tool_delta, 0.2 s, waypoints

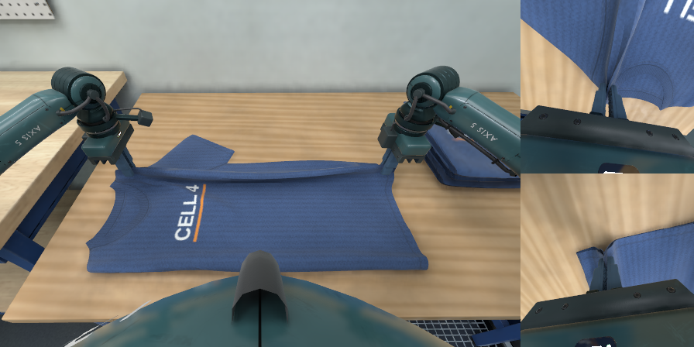R 302 422 396, 0 100 0, 0 0 -100, 4. L -315 422 392, 1 100 0, 0 0 -100, 7. Base. Head 0 48. Camera 1281, 0 74 67, 100 0 0

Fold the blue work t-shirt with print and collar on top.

R500512484500500500496 L500511484500500500499 B500500500
